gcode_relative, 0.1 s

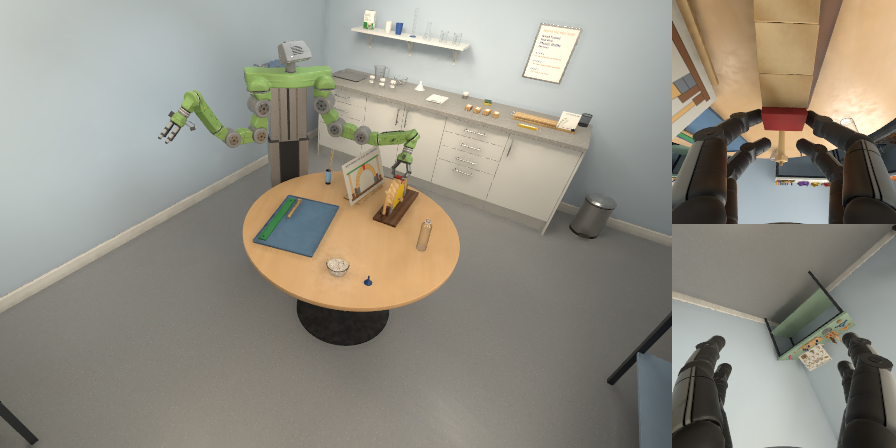R 267 -712 468, 24 -66 -71, 94 -3 34, 126, tips 18 -74 147, 18 74 147, -18 74 147, -18 -74 147. L 498 568 221, 37 -37 -85, 71 71 0, 41, tips 18 28 147, 18 -29 147, -18 -23 146, -18 23 146. Base. Camera 2233 -420 1332, -75 26 -61, 29 96 6

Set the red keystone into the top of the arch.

T2 G91 G1 X0.0 Y-0.1 Z-2.2 A0.0 B0.0 C0.0 S26.2
T2 M100 (index) 0.0 -0.9 -0.1
